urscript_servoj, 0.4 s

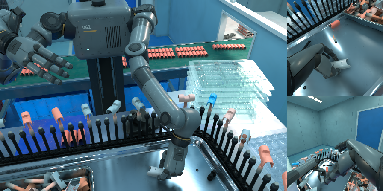R joints 48 50 -3 108 84 -69 39, 612 -130 422, 5 75 -66, 90 25 35, 96, tips 17 -13 122, 29 106 124, 6 107 125, -18 107 121. L joints 85 -11 99 39 -53 -68 -26, 718 134 20, -28 -25 -93, -95 23 22, 12, tips 16 -27 123, 25 -66 125, 6 -45 64, -13 -42 57. Torso joints 597. Camera 1193 -29 743, -78 16 -61, 21 98 0
servoj([0.8342, 0.8641, -0.0502, 1.8854, 1.4715, -1.1959, 0.6771]) # right
rq_move(0) # right
set_thumb([0.017, -0.013, 0.122]) # right
set_index([0.029, 0.106, 0.124]) # right
set_middle([0.006, 0.107, 0.125]) # right
set_ring([-0.018, 0.107, 0.121]) # right
servoj([1.4772, -0.1979, 1.7255, 0.6883, -0.9223, -1.1933, -0.4543]) # left
rq_move(222) # left
set_thumb([0.016, -0.027, 0.123]) # left
set_index([0.025, -0.066, 0.125]) # left
set_middle([0.006, -0.045, 0.064]) # left
set_ring([-0.013, -0.042, 0.057]) # left
set_torso([0.597])

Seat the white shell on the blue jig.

servoj([0.8470, 0.8583, -0.0654, 1.8735, 1.4640, -1.1937, 0.6775]) # right
servoj([1.3360, -0.1972, 1.3578, 0.6933, -0.6382, -1.2717, -0.3789]) # left
rq_move(255) # left
set_thumb([0.018, -0.034, 0.122]) # left
set_index([0.025, -0.058, 0.123]) # left
set_ring([-0.013, -0.041, 0.057]) # left
